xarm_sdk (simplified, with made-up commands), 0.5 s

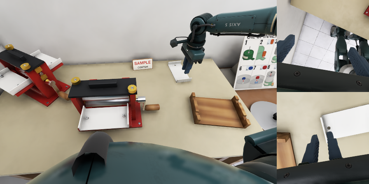R 521 -363 88, 0 0 -100, 100 -10 0, 18. L 299 387 377, 0 0 -100, 0 -100 0, 110. Base. Head -15 50. Camera 103 -20 502, 62 -16 -76, -25 -97 0
right.set_servo_cartesian([520.8, -362.8, 88.2, 179.8, 0.1, 84.4])
right.set_gripper_position(142)
left.set_servo_cartesian([299.0, 386.9, 377.1, 180.0, -0.1, 0.0])
left.set_gripper_position(850)
base.move(0.0, 0.0, 0.0)
head.move(-14.7, 49.9)

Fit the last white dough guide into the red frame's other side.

right.set_servo_cartesian([523.5, -352.8, 22.1, 179.8, 0.1, 84.7])
right.set_gripper_position(169)
left.set_servo_cartesian([299.3, 386.9, 377.0, 180.0, 0.0, 0.0])
base.move(-0.2, -0.1, 0.0)
